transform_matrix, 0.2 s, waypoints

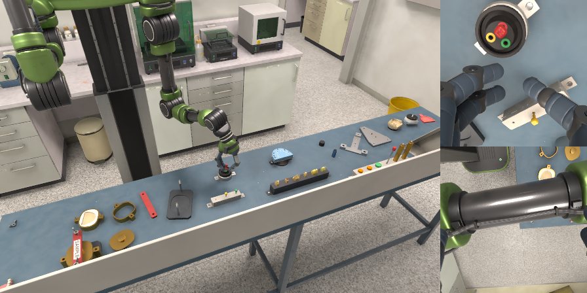R 276 -198 1552, 0 0 -100, 100 0 0, 126, tips 0 -75 146, 12 74 147, -12 74 147. L 461 361 955, 4 -11 -99, 71 70 -5, 17, tips 0 18 145, 12 -18 147, -12 -15 146. Base. Camera 1337 4 1853, -72 27 -64, 36 93 -1
right matrix: 0.000 1.000 -0.001 0.276 1.000 0.000 -0.001 -0.198 -0.001 -0.001 -1.000 1.552; gripper: 0.126; thumb: 0.000 -0.075 0.146; index: 0.012 0.074 0.147; middle: -0.012 0.074 0.147
left matrix: -0.702 0.711 0.040 0.461 0.704 0.701 -0.111 0.361 -0.107 -0.050 -0.993 0.955; gripper: 0.017; thumb: 0.000 0.018 0.145; index: 0.012 -0.018 0.147; middle: -0.012 -0.015 0.146
base: 0.000 0.000 0.000

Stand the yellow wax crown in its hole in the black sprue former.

right matrix: 0.000 1.000 -0.002 0.277 1.000 0.000 -0.002 -0.198 -0.002 -0.002 -1.000 1.552
left matrix: -0.676 0.735 0.039 0.522 0.728 0.676 -0.113 0.335 -0.109 -0.048 -0.993 0.957; gripper: 0.019; index: 0.012 -0.018 0.146; middle: -0.012 -0.017 0.146
